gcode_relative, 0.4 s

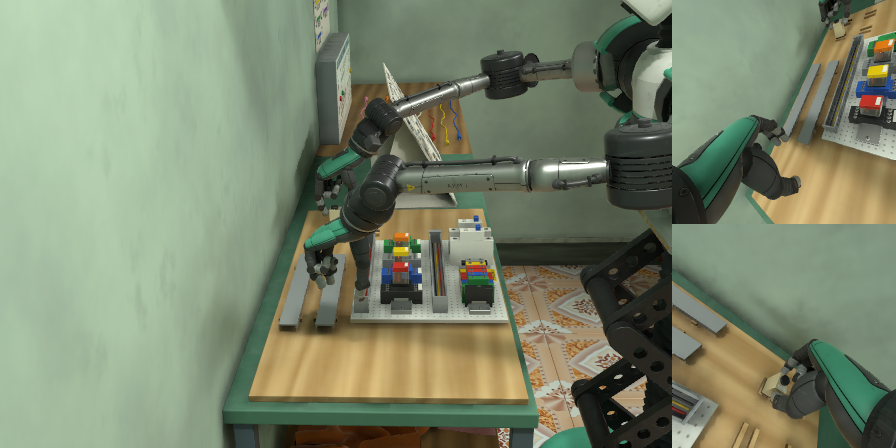R 659 -163 69, 0 0 -100, 100 0 0, 17, tips 15 25 124, 15 69 125, 6 44 74, -10 40 66, -21 39 60. L 606 296 121, -1 0 -100, -77 64 0, 56, tips 15 -13 124, 24 -83 125, 6 -85 125, -10 -40 66, -21 -39 60. Base. Camera 501 1376 664, 10 -92 -38, -100 -8 -5

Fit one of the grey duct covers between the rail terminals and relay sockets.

T1 G91 G1 X0.0 Y0.0 Z0.0 A0.0 B0.0 C0.0 S0.0
T1 M100 (thumb) 0.2 4.5 -0.4
T1 M100 (index) 0.1 -6.0 -0.8
T2 G91 G1 X52.6 Y-96.8 Z-37.9 A0.2 B0.1 C21.6 S44.2
T2 M100 (thumb) 0.0 -0.1 0.0
T2 M100 (index) 0.0 2.3 0.2
T2 M100 (middle) 0.0 3.8 0.0
